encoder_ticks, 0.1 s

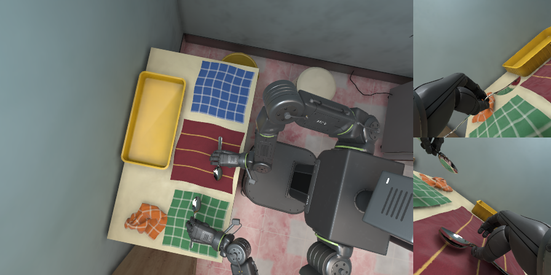R joints 117 1 -141 127 -160 77 -26, 469 14 32, 43 18 -89, 89 7 45, 28, tips 13 19 104, 18 59 105, 3 60 105, -10 60 102, -23 62 92. L joints 100 76 -109 137 19 -57 87, 504 240 121, 47 -7 -88, -88 0 -47, 0, tips 13 -35 104, 18 -44 105, 3 -43 105, -10 -38 102, -23 -40 92. Torso joints 587. Base. Camera 517 -6 995, 2 -7 -100, -97 -26 0
3376,2063,443,3498,229,2919,1748,28,13,19,104,18,59,105,3,60,105,-10,60,102,-23,62,92,3190,2916,805,3610,2269,1398,3039,0,13,-35,104,18,-44,105,3,-43,105,-10,-38,102,-23,-40,92,587,0,0,2048

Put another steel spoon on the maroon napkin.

3361,2081,457,3489,229,2916,1719,28,12,19,104,18,59,105,3,60,105,-10,60,103,-23,62,92,3189,2916,805,3610,2267,1398,3040,0,13,-39,103,17,-41,105,3,-43,104,-10,-38,102,-23,-40,92,587,0,0,2048
